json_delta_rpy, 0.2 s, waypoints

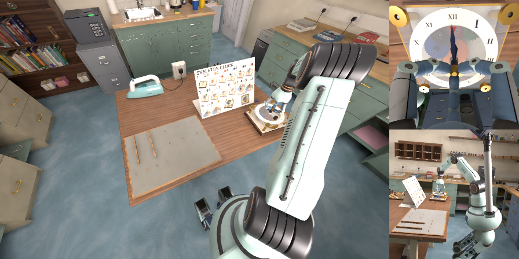R 350 -468 109, 0 0 -100, -59 -81 0, 14, tips 0 -15 132, 13 7 133, -13 7 132. Base. Head -24 55. Camera 41 180 679, 52 -23 -82, -41 -91 0

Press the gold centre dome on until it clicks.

{"arm": {"position": {"x": 0.2, "y": 0.5, "z": 2.2}, "grip": 0.08, "thumb": {"thumb_x": 0.0, "thumb_y": 0.4, "thumb_z": -0.4}, "index": {"index_x": -2.0, "index_y": -0.9, "index_z": -0.9}, "middle": {"middle_x": 1.2, "middle_y": -0.4, "middle_z": 0.1}}, "base": {"forward": 0.0, "left": 0.1, "turn_left": 0.0}, "head": {"pan": 0.1, "tilt": -0.1}}
